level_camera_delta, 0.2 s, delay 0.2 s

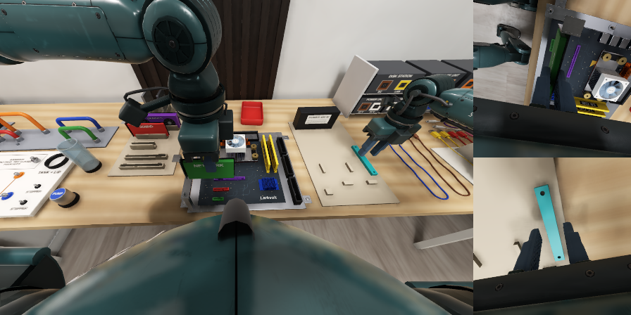R 435 386 349, 0 100 0, 100 0 5, 32. L -51 248 193, -1 100 0, -4 0 100, 7. Base. Head 0 50. Camera 428, 0 77 64, 100 0 0

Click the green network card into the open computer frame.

R500500500 L504577498500500499493 B500500500
